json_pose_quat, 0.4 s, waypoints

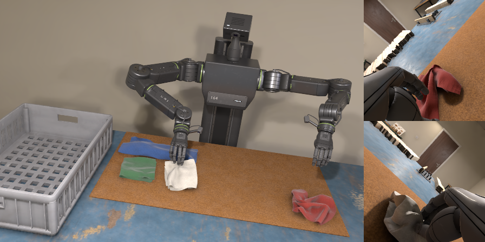R 601 -164 57, 38 2 -92, 92 5 38, 0, tips 15 36 103, 18 53 104, 5 45 107, -11 43 102, -24 45 91. L 559 352 127, 8 -3 -100, -98 20 -9, 41, tips 13 -13 104, 18 -66 106, 3 -66 105, -11 -66 102, -23 -67 92. Base. Camera 1856 -92 807, -91 -6 -41, -11 99 10
{"right": {"position": [0.601, -0.164, 0.057], "rotation": [0.135, 0.676, 0.711, 0.141], "gripper": 0.000, "thumb": [0.015, 0.036, 0.103], "index": [0.018, 0.053, 0.104], "middle": [0.005, 0.045, 0.107], "ring": [-0.011, 0.043, 0.102], "little": [-0.024, 0.045, 0.091]}, "left": {"position": [0.559, 0.352, 0.127], "rotation": [0.024, -0.630, 0.776, -0.036], "gripper": 0.041, "thumb": [0.013, -0.013, 0.104], "index": [0.018, -0.066, 0.106], "middle": [0.003, -0.066, 0.105], "ring": [-0.011, -0.066, 0.102], "little": [-0.023, -0.067, 0.092]}, "base": [0.000, 0.000, 0.000]}

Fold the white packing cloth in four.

{"right": {"position": [0.597, -0.165, 0.053], "rotation": [0.133, 0.676, 0.712, 0.136], "thumb": [0.016, 0.057, 0.092], "index": [0.017, 0.041, 0.100], "middle": [0.004, 0.034, 0.101], "ring": [-0.011, 0.044, 0.102]}, "left": {"gripper": 0.040, "little": [-0.024, -0.067, 0.092]}}
